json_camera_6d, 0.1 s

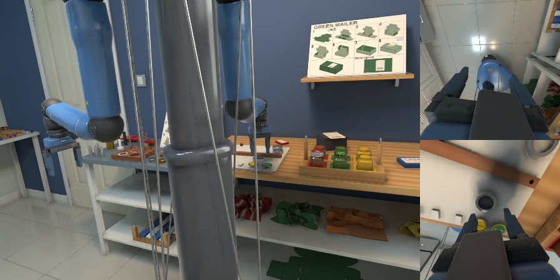R 235 55 1358, 8 96 26, 100 -9 2, 61. L -536 104 1078, 7 96 26, 61 -25 75, 94. Base. Camera 1284, -7 -96 -26
{"right": {"position": [0.235, 0.055, 1.358], "rotation": [-0.047, -0.256, 0.966, 0.996, -0.088, 0.025], "gripper": 0.061}, "left": {"position": [-0.536, 0.104, 1.078], "rotation": [-0.787, -0.103, 0.608, 0.612, -0.248, 0.751], "gripper": 0.094}, "base": [0.000, 0.000, 0.000]}

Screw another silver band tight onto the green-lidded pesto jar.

{"right": {"position": [0.228, 0.058, 1.367], "rotation": [-0.090, -0.252, 0.964, 0.993, -0.100, 0.067], "gripper": 0.061}, "left": {"position": [-0.536, 0.104, 1.077], "rotation": [-0.787, -0.103, 0.608, 0.612, -0.248, 0.751], "gripper": 0.094}, "base": [0.000, 0.000, 0.000]}
